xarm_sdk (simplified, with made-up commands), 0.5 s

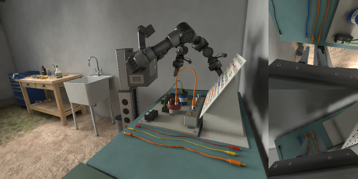R 649 -30 996, 47 -19 -86, -36 -93 1, 26. L 313 76 1004, -26 7 -96, -27 -96 0, 26. Base. Camera 444 -1188 1237, -38 89 -26, 93 36 -9
right.set_servo_cartesian([649.0, -30.1, 996.0, 179.6, -30.5, -21.0])
right.set_gripper_position(203)
left.set_servo_cartesian([312.6, 76.4, 1004.1, 179.9, 15.9, -15.6])
left.set_gripper_position(203)
base.move(0.0, 0.0, 0.0)

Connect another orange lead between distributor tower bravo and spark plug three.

right.set_servo_cartesian([676.6, 16.0, 896.0, 180.0, -40.1, -9.7])
left.set_servo_cartesian([280.3, 89.8, 889.0, 180.0, 26.4, -10.0])
